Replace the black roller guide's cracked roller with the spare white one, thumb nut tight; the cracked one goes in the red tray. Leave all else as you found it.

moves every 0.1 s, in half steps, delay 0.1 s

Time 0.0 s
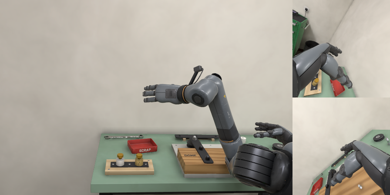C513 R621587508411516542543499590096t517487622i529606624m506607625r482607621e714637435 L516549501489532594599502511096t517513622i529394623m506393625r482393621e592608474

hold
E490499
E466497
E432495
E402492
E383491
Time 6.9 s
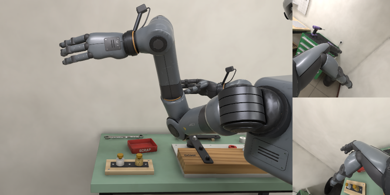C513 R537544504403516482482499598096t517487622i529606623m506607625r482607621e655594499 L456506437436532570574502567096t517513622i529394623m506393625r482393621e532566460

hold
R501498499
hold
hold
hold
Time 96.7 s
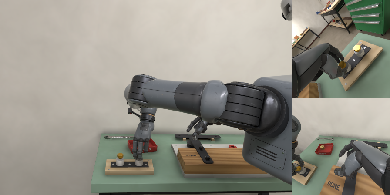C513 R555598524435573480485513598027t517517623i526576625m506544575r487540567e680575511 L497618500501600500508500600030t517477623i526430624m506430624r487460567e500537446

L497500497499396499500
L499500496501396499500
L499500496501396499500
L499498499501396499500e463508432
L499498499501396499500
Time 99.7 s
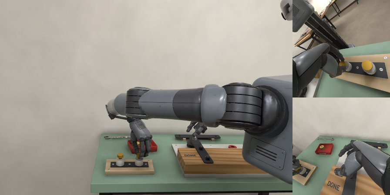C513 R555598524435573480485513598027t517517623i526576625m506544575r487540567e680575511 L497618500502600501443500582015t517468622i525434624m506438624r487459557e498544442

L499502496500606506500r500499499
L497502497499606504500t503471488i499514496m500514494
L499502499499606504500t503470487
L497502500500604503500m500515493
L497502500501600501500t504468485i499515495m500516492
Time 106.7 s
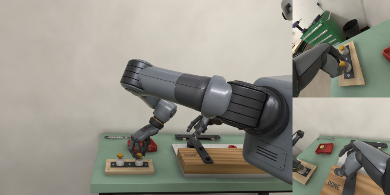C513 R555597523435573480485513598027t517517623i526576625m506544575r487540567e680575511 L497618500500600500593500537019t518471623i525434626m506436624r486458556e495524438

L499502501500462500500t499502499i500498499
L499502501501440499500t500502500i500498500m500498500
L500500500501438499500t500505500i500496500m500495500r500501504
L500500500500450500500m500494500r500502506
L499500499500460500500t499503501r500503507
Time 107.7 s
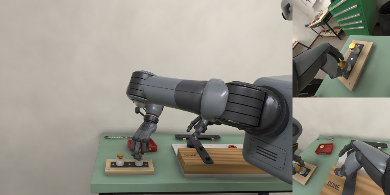C513 R555598524435573480485513598027t517517623i526576625m506544575r487540567e680575511 L497618500500600500533500594030t517477624i526430625m506430624r487460566e499534445

L499500499501400499500
L499502499501394499500
L497502497500392497500
L497500497500392497500
L497498497501396499500t500494500i499506500m500505501
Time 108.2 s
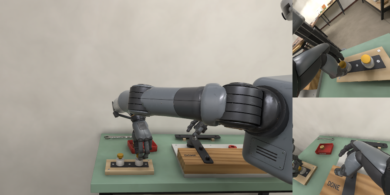C513 R555598524435573480485513598027t517517623i526576625m506544575r487540567e680575511 L497618500500600500446500584030t517477624i526430625m506430624r487460567e499543444

L500498497501402499500m500511501e464508439
L500498497501416499500t500494500i499506500m500507500
L500500497501434499500t500495499i499506499m500506499
L500500500500456500500t501488497i499507498m500506497
Lt504466486i499517494m500517492r500500498
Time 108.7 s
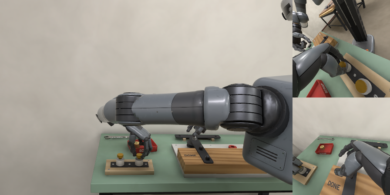C513 R555598523435573480485513598027t517517623i526576625m506544575r487540567e680575511 L497618499500600500402500521020t516472624i525436625m506436626r487460567e491546429

Lt508451471i498526488m500526485r500500497
Lt507457478i498522491m500523488
Lt507460480r500500497
L501498501503506500500i498522491r500500497
L501498501501516501500t506462481m500521489
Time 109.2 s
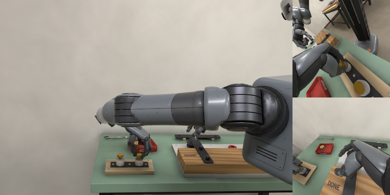C513 R555598524435573480485513598027t517517623i526576625m506544575r487540567e680575511 L497618499500600500402500519016t516469623i525437625m506437625r487460562e490546428

L501498501500530500500t506464483i498520492m500520490r500500497
L501498501500540500500t505466485i498518493m500518491
L501498501499544501500t505464482i498520492m500520490r500499497
L501500501500546503500t505461480i498522491m500521489
L501500501501546501500t505458478i498523491m500522489r500499498
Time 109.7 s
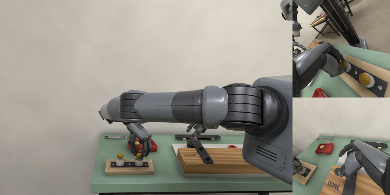C513 R555598524435573480485513598027t517517623i526576625m506544575r487540567e680575511 L497618499500600500415500553015t518469623i525437625m506437625r487459558e494545436

L501500501500546500500t505459479r500499498
L501500501499546501500t505460479
L501500501499546501500t505461480i498522491m500521489r500499499
L503500500499546501500t504462481
L503500500501546501500
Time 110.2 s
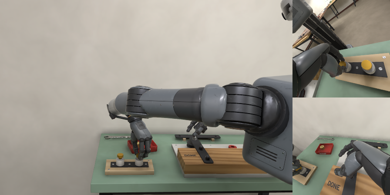C513 R555598524435573480485513598027t517517623i526576625m506544575r487540567e680575511 L497618500500600500442500581015t518469623i525436625m506437625r486458556e498544442

L503500500501546501500t504463482i498521492m500520490
L503500500499546501500
L503500500499546501500
L503500500500546500500t503467485i498519493m500518491
L503500500500546500500t503464483i498521492m500519490
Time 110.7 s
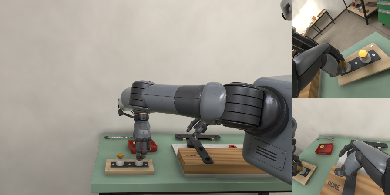C513 R555598524435573480485513598027t517517623i526576625m506544575r487540567e680575511 L497618500500600500486500599015t518469623i525436625m506437625r486457556e500539446

L503500500501546501500
L503500500501546501500
L503500500500546500500m500519491
L500500500500498500500
hold
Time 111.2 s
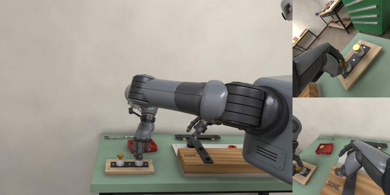C513 R555598524435573480485513598027t517517623i526576625m506544575r487540567e680575511 L497618500500600500515500599015t519469623i525436625m506438625r486457556e500536446

Lt501463482
hold
hold
L501500499500512500500t502465484
L503500500500524500500t500471488i499517494m500515493r500499499
L503500500501528501500t500472489
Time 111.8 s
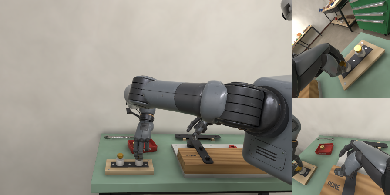C513 R555598524435573480485513598027t517517623i526576625m506544575r487540567e680575511 L497618500500600500517500599015t518469623i525436625m506438625r486457556e499536446

L500500500501528501500t500469487i499518493m500516492
L500500500500528500500t500466485i498520492m500517492r500500501
L500500500500526500500m500516492
L500500500500520500500t500464483i498522492m500517492
L500500500500514500500t500463482i498522491m500518491
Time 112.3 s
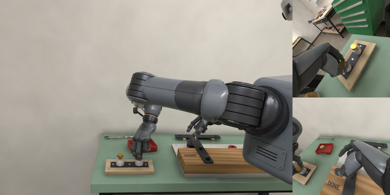C513 R555598524435573480485513598027t517517623i526576625m506544575r487540567e680575511 L497618500500600500538500592015t519469623i525436625m506439624r486457556e499534445

L500500500500510500500
L500500500500508500500
L500500500500508500500
L500500500500510500500
L500500500500510500500
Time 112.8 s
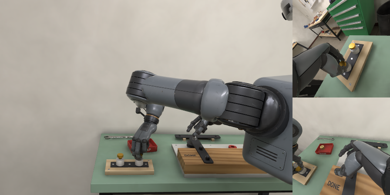C513 R555598524435573480485513598027t517517623i526576625m506544575r487540567e680575511 L497618500500600500547500588015t519469623i525436625m506439624r486457556e498532445

L500500500501508501500
L500500500501508501500
L500500500499498499500
hold
L500500500500500500500
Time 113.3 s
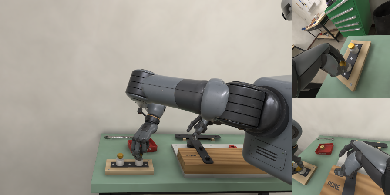C513 R555598524435573480485513598027t517517623i526576625m506544575r487540567e680575511 L497618500500600499548500588015t519469623i525436625m506439624r486457556e498532445

Lt498463482m500517492
hold
L500500500500498500500t498478492i499513496m500510496
L500498500501488499500t500498500i500501500m500501500
L500496500501484499500t501501500i500499500m500499500
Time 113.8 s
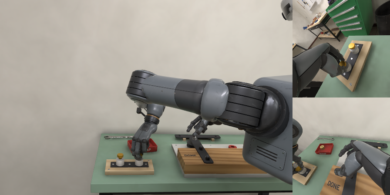C513 R555598524435573480485513598027t517517623i526576625m506544575r487540567e680575511 L497618500500600499547500588015t518469623i525436625m506439625r486457556e498532445

L500498500500484500500t501501500i500499500
L500498500500488500500t500501499i500498499m500499499
Lt500502499i500498499m500498499
L500498500t499507499i501492499m500492499r500501503
L500496500t499507500i501493500m500490499r500501505
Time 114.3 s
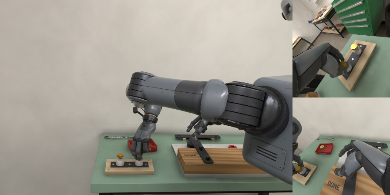C513 R555598524435573480485513598027t517517623i526576625m506544575r487540567e680575511 L497618500500600500536500593021t519473623i525433624m506436625r486457556e499534445

L500490500i500496500m500493500r500501505
L501480499t499502501r500501505
L503468497i500501500r500501504
L504456493m500501500r500501504
L510448482t499505500i500495500m500495500r500501503
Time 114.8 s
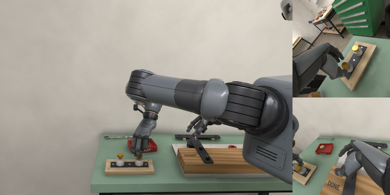C513 R555598524435573480485513598027t517517623i526576625m506544575r487540567e680575511 L497613500500600500536500593035t517479624i526427624m506427624r487458564e498531444

L518442467t500511499i501489500m500489500e484452470
L525440457t500512499i501488500m500488500e488434469
L529440450t500508500e490434465
L528446452e490448462
L522456460e493462468
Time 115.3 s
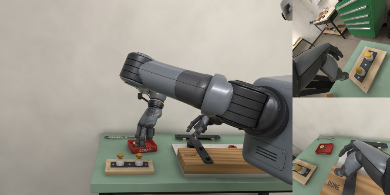C513 R555598524435573480485513598027t517517623i526576625m506544575r487540567e680575511 L503596489500600501537499593059t517491623i527415624m506415624r487459566e494515434

L515470473e497474480
L508486489
hold
hold
hold
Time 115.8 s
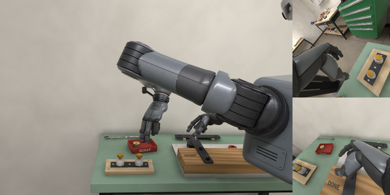C513 R555598524435573480485513598027t517517623i526576625m506544575r487540567e680575511 L506590485500600500536500593060t517491624i527415624m506415624r487459566e493511431

hold
L499500499
hold
hold
hold
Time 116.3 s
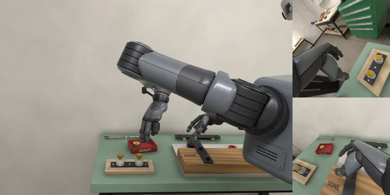C513 R555598524435573480485513598027t517517623i526576625m506544575r487540567e680575511 L506591484500600500536500593060t517491624i527415624m506415624r487459566e493511431

hold
hold
hold
hold
hold
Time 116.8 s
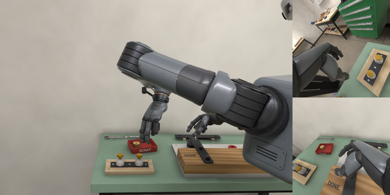C513 R555598524435573480485513598027t517517623i526576625m506544575r487540567e680575511 L506591484500600500536500593060t517491624i527415624m506415624r487459566e493511431

done
